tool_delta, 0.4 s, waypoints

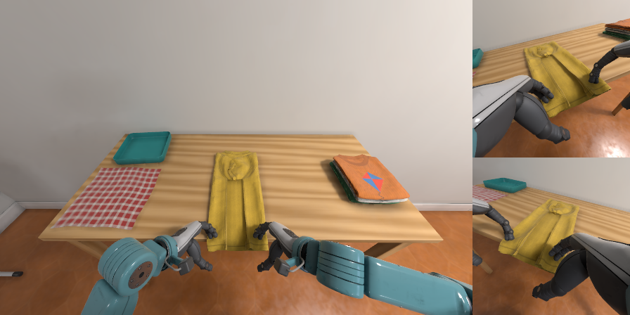R 64 501 164, -50 86 -11, 1 14 99, 70, tips 15 4 125, 21 89 125, 4 89 125. L -71 502 166, 50 86 -12, -1 -13 -99, 70, tips 15 -4 125, 21 -89 125, 4 -89 125. Base. Head 0 43. Camera 530, 0 68 73, 100 0 0

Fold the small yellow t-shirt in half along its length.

R503501489485500492487t500506500i500492500m500493500 L506501492514499508488t500494500i500507500m500507500 B500500500
